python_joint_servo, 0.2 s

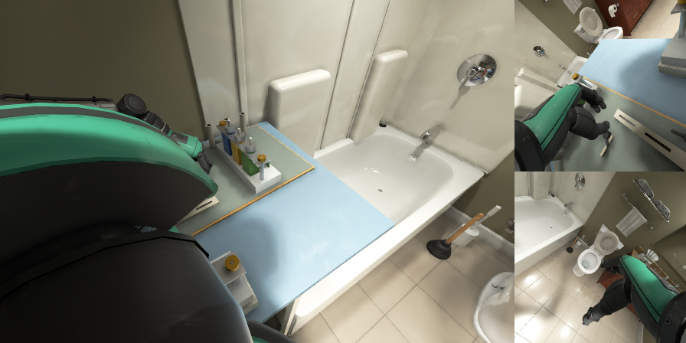R joints 97 72 -42 93 81 -108 16, 423 -420 512, 0 0 -100, 100 0 0, 96, tips 15 -12 123, 21 106 124, 4 106 125, -13 107 122, -28 104 102. L joints 72 134 -96 116 134 -50 -76, 201 506 147, 0 0 -100, -82 57 0, 24, tips 15 -27 125, 24 -67 126, 7 -66 125, -10 -40 66, -21 -39 60. Torso joints 351. Base. Head 50 42. Camera 68 64 554, 46 57 -69, 76 -65 -3
right.servo_j([1.687, 1.254, -0.731, 1.624, 1.414, -1.876, 0.275])
right.gripper.move(0.096)
right.move_thumb(0.015, -0.012, 0.123)
right.move_index(0.021, 0.106, 0.124)
right.move_middle(0.004, 0.106, 0.125)
right.move_ring(-0.013, 0.107, 0.122)
right.move_little(-0.028, 0.104, 0.102)
left.servo_j([1.256, 2.335, -1.667, 2.030, 2.331, -0.865, -1.324])
left.gripper.move(0.024)
left.move_thumb(0.015, -0.027, 0.125)
left.move_index(0.024, -0.067, 0.126)
left.move_middle(0.007, -0.066, 0.125)
left.move_ring(-0.010, -0.040, 0.066)
left.move_little(-0.021, -0.039, 0.060)
torso.move(0.351)
base.move(0.000, 0.000, 0.000)
head.move(0.866, 0.735)

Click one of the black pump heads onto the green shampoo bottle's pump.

left.servo_j([1.298, 2.371, -1.747, 2.031, 2.330, -0.958, -1.516])
left.move_index(0.024, -0.066, 0.126)
base.move(0.000, 0.000, 0.001)
head.move(0.864, 0.733)
